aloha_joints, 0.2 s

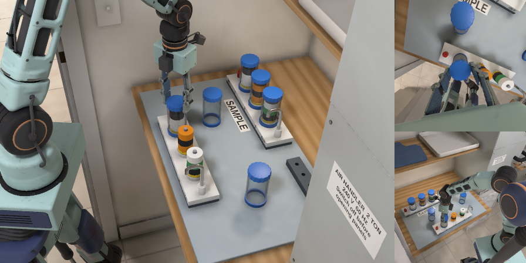R joints -46 22 2 115 -1 43 170, 321 320 159, 0 0 -100, 85 -52 0, 55. Torso joints 424. Base. Camera 430 -692 989, -4 73 -68, 100 6 1
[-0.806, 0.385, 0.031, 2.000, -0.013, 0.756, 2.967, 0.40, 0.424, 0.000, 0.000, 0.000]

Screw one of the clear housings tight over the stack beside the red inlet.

[-0.807, 0.385, 0.032, 2.004, -0.014, 0.752, 2.969, 0.49, 0.424, 0.000, 0.000, 0.000]
